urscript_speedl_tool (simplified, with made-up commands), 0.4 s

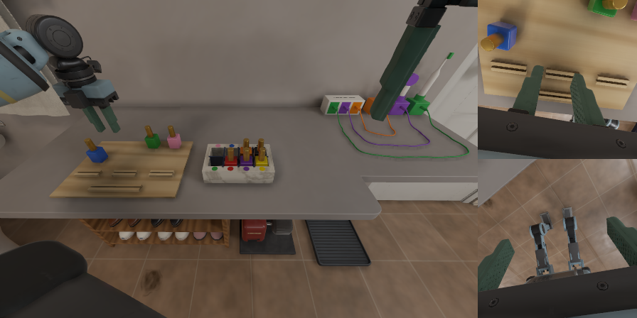R 195 77 142, 0 100 0, 93 0 -36, 110. L -361 265 426, 1 100 1, 100 -1 -8, 34. Base. Camera 405, 0 67 74, 100 0 0

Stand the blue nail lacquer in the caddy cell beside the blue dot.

right: speedl(in_tool([0.000, 0.000, 0.000, 0.00, 0.00, 0.00]), a=5)
right: rq_move(0)
left: speedl(in_tool([0.008, -0.184, 0.018, -0.01, 0.00, 0.03]), a=5)
left: rq_move(177)
set_base([0.000, 0.000, 0.000])
